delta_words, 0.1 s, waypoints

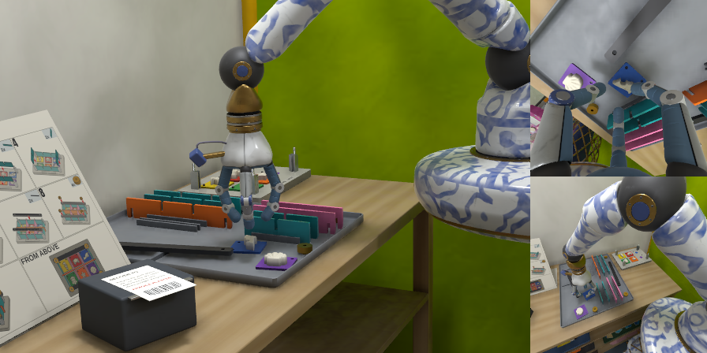R -42 419 1450, 1 100 -1, 4 1 100, 42, tips 0 -29 146, 25 15 146, -25 15 147. Base. Camera 1286, -1 24 97, 100 4 0

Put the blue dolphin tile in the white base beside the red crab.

R down 3 away 1 tipaway 0 open 1t500501500i500500500m500500500 B500500500
